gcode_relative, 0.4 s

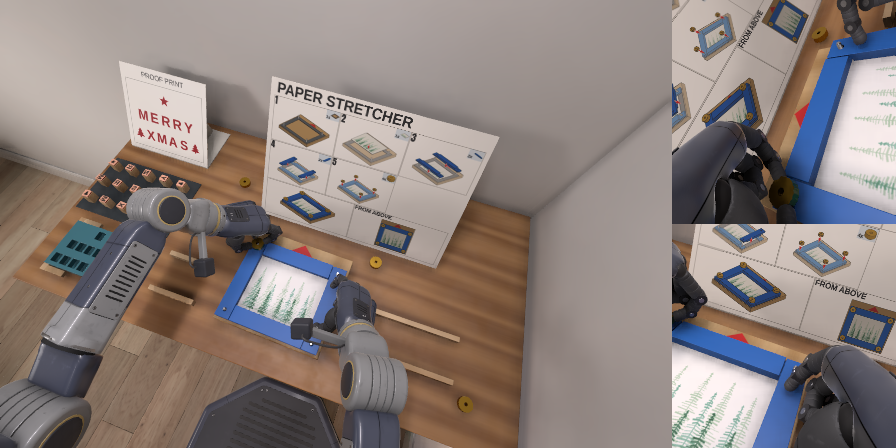R 407 -59 846, 0 43 -90, 100 -2 -1, 48, tips 16 3 124, 15 90 124, 6 43 74, -10 40 66, -22 39 59. L 482 124 834, 0 0 -100, -71 70 0, 11, tips 15 -29 107, 19 -64 108, 6 -45 69, -10 -42 61, -21 -40 56. Base. Camera 261 -104 1470, 45 12 -88, 33 -94 4

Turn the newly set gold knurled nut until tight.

T1 G91 G1 X0.0 Y0.0 Z0.0 A0.0 B0.0 C0.0 S49.8
T2 G91 G1 X0.0 Y0.0 Z0.0 A0.0 B0.0 C0.0 S0.0
T2 M100 (thumb) -5.2 -3.5 0.2
T2 M100 (index) 4.4 2.8 -0.1
